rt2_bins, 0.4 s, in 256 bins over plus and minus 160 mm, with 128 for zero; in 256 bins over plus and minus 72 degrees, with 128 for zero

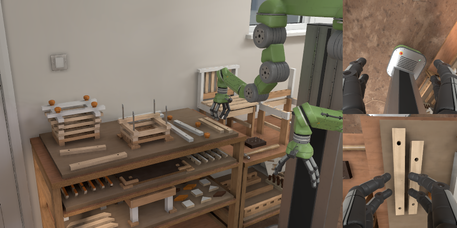R 54 -558 85, 7 1 -100, 100 1 7, 32, tips 19 -24 146, 18 24 146, -18 24 147, -18 -24 147. L 264 191 110, 0 0 -100, 34 -94 0, 126, tips 18 74 147, 18 -74 147, -18 -74 147, -18 74 147. Base. Camera 1277 965 770, -48 -82 -33, -86 50 1

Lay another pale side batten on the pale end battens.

0 127 117 104 128 128 128 190 128 128 128 128 128 128 128 128 128 128 128 128 128 127 128 128 128 128 0 128 128 128 128 128 128 128 128 128 128 128 128 128 128 128
